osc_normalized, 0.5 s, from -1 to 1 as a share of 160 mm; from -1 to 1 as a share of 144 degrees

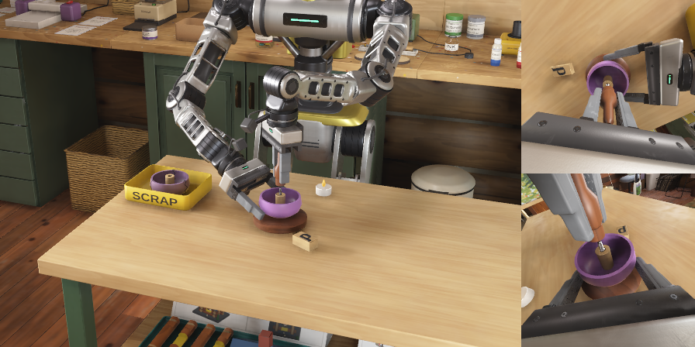R 571 53 36, 36 82 -44, 92 -40 0, 92. L 576 70 116, 0 0 -100, -78 -62 0, 25. Camera 2099 496 815, -87 -27 -40, -30 96 0

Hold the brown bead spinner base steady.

[0.000, 0.000, 0.000, 0.000, 0.000, 0.000, -0.67, 0.008, -0.001, -0.006, 0.000, 0.000, 0.000, 0.73]
